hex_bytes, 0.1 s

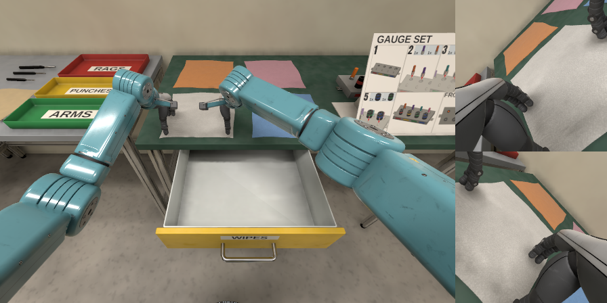R -5 436 522, 0 100 1, -11 -1 99, 80, tips 15 -1 125, 21 94 125, 4 94 125. L -203 438 522, 0 100 1, -1 1 -100, 81, tips 15 1 125, 21 -95 125, 4 -94 125. Base. Head 0 49. Camera 1310, 0 75 66, 100 0 0

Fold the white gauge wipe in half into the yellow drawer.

8027FD80480080080029D8008008008008008008008008007FF7FF805800800800280800800800800800800800800800800800800800800
